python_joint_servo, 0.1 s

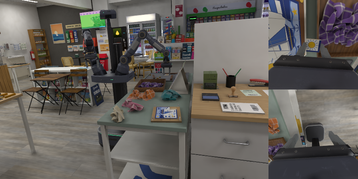R joints -46 35 -18 83 -7 74 33, 444 5 306, 0 0 -100, 0 -100 0, 110. L joints 87 21 -9 91 6 48 -99, 33 657 134, 0 0 -100, -2 -100 0, 49. Torso joints 558. Base. Camera 2021 970 576, -90 -32 -28, -31 95 -8
right.servo_j([-0.811, 0.618, -0.311, 1.444, -0.125, 1.288, 0.584])
right.gripper.move(0.110)
left.servo_j([1.522, 0.363, -0.149, 1.588, 0.107, 0.845, -1.731])
left.gripper.move(0.049)
torso.move(0.558)
base.move(0.000, 0.000, 0.000)

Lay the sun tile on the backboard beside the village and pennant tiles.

right.servo_j([-0.810, 0.619, -0.311, 1.443, -0.125, 1.289, 0.584])
left.servo_j([1.521, 0.362, -0.149, 1.588, 0.106, 0.845, -1.730])
left.gripper.move(0.043)
base.move(0.064, 0.000, 0.000)
